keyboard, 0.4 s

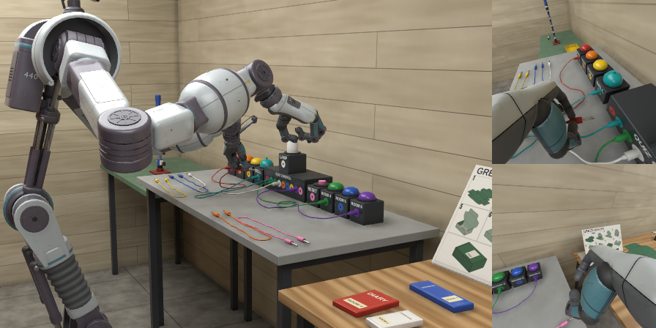R 159 250 1752, 11 88 46, 97 0 -23, 10, tips 24 37 133, 26 80 135, 9 54 92. L -13 466 2457, 39 92 2, 49 -19 -85, 0, tips 25 -45 133, 28 -72 135, 8 -56 79. Base. Camera 553, 0 17 98, 100 1 0

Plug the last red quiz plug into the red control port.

R> x1 L> d28 f32 w27 k1 q6
